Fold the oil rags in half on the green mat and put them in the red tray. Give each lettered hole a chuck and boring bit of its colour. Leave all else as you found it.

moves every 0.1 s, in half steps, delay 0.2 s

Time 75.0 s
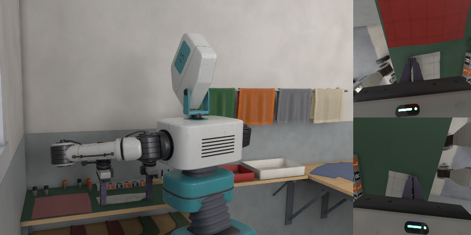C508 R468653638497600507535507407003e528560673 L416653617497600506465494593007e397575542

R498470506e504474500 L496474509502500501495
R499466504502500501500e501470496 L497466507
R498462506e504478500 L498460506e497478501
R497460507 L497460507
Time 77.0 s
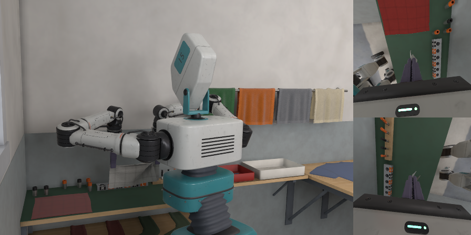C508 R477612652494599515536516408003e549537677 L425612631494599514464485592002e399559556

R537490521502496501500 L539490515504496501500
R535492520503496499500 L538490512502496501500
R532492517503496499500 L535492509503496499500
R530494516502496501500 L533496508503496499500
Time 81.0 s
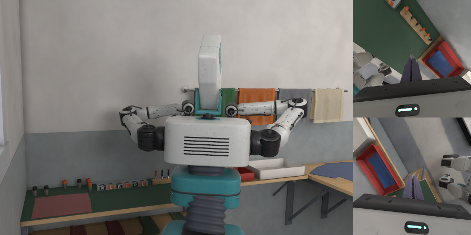C508 R572607659507598520471521407003e639536622 L519607676506598520529479593003e441554653

R527500525503492499500 L521500508503492499500
R528500528504492500500 L521500508503490499500
R527500530504490500500 L522500509504490500500
R530498533504488500500 L524498509504490500500
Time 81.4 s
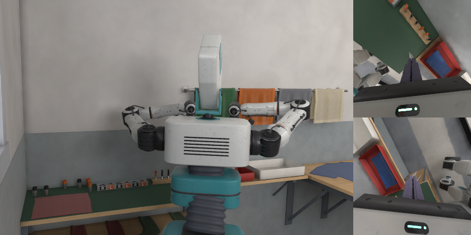C508 R576607663506597522476523406003e641538620 L522607677506597522524478595003e444553654

R531498537504488500500 L525498514506488500500
R530500539505486498500 L526500516507486498500
R531500542507486498500 L526500516507486498500
R531500546507486498500 L528500517507486498500
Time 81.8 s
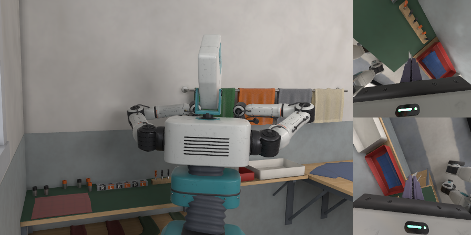C508 R583606671504597525485526405003e646541617 L528606680504597526515474595003e450552656

R530500550507486498500 L529500520507486498500
R529500552509486499500 L528500522507484498500
R530498555509484499500e509508493 L527500523509484499500
R530498556509484499500e506506496 L527500525509484499500
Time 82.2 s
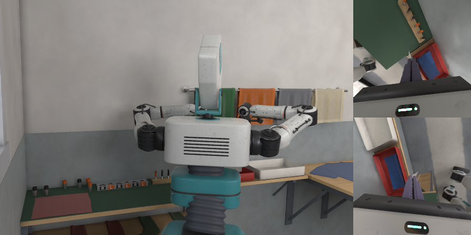C508 R589607682501595530496530405003e648544616 L534606684501595531504469595003e458551658

R526500559511484500500e504512500 L528500528508484501500
R524502561511484500500e504514501 L526500532510484502500
R523500562510484502500e500512504 L524500533513484501500
R521498564512484502500 L524498533513484501500
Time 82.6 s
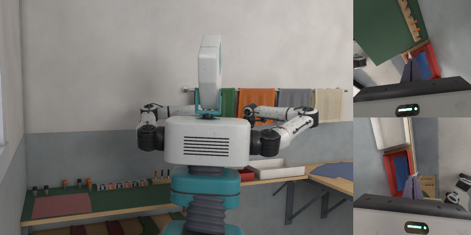C508 R595607694497593536508537407003e649546616 L540607690497593536493464593003e466550659

R518500565513486501500 L523500535513486501500
R516502564513486501500 L521502536512486502500
R512504564512486502500 L517504539512486502500
R512506564512486502500 L515506540512486502500
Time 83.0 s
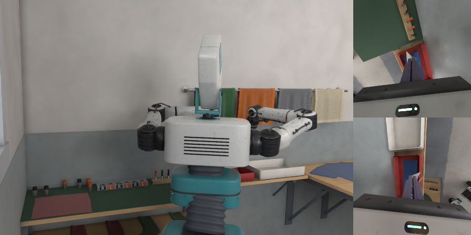C508 R599607707492590542516543411003e649549617 L545606696492590543484457589002e476550659

R507508565512488502500 L513508539512486502500
R503508563512488502500 L509508542512488502500
R502508563512490502500 L507508543512492502500
R498508561514492503500 L502510546512494502500
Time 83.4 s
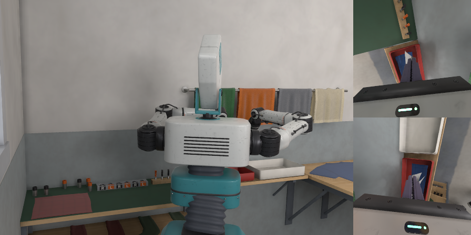C508 R601608723484586549525551418003e646553622 L548608706484585549474448582002e485550658

R493510557514496503500 L496512550512496502500
R490512554511498504500 L490514550509498504500
R487514551509500504500 L486514548509498504500
R487516546508500501500 L487516546508500501500
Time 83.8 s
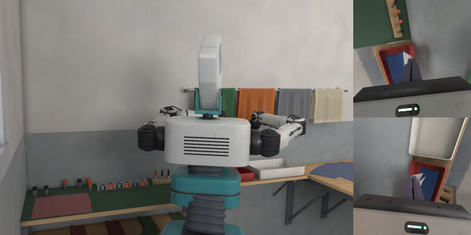C508 R600611736479581555528559424003e641558627 L548610717480581555472441576002e490553657

R488518543508500501500 L488518543507500503500
R487516540507502503500 L487518540507500503500
R488516536506502502500 L488516536506500502500
R489514534506500500500 L487516534506500502500
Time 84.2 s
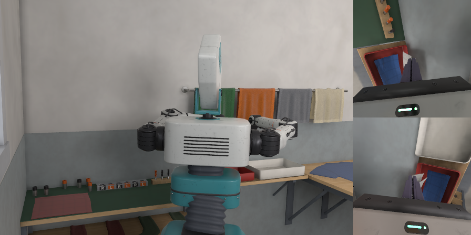C508 R597614746478577559527563428003e634562633 L545614727477577560473436572002e491556657

R490516532506500500500 L490516531
R492514527 L492512527504500500500
R496508516502500501500 L494506515
hold
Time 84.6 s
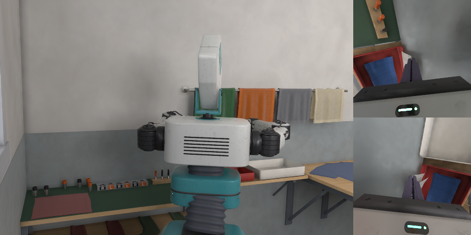C508 R595618753477575562526566430003e626566637 L542618734477575562474434570002e492559657

L500500500
hold
hold
hold
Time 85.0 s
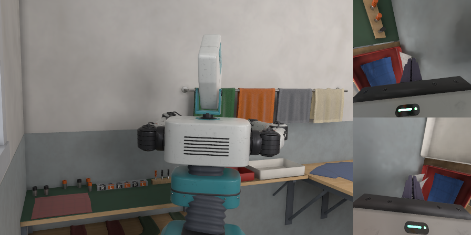C508 R594619755477574563526567430003e624567639 L542618735477574563474433570002e492559657

R500498500
hold
R500498500
hold
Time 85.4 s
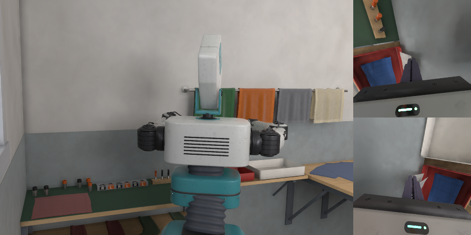C508 R594618755477574563526567430003e624567638 L542618735477574563474433570002e492559657

hold
hold
R500500500
R500504500 L498504499
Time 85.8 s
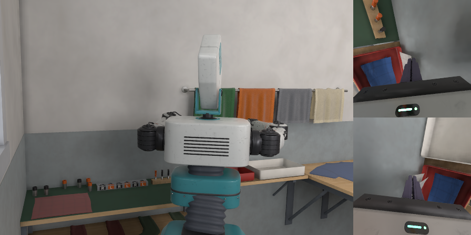C508 R594618755477574563526567430003e624567638 L542618735477574563474433570002e492559657

R500514500498500499500 L498514499497500501500
R501522498 L499520497
R501522498498500499500 L501522498498500499500
R501522496496500499500 L501520496496500499500
